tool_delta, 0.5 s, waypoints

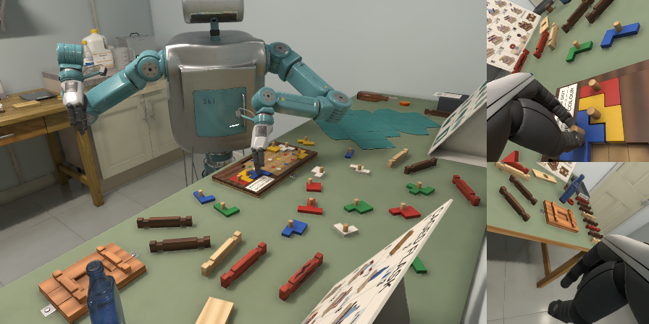R -485 335 952, 0 100 0, 20 0 -98, 12, tips 15 28 125, 15 65 126, 7 43 74. L 35 490 970, 0 100 -1, 8 1 100, 1, tips 16 -36 125, 16 -59 126, 7 -44 69. Base. Camera 1310, -1 43 90, 100 3 0

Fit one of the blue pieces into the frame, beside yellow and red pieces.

R500500500500500500501t500500499i500500500m500500500 L500499503500500500499t501497499i500503499m500500500 B500500500
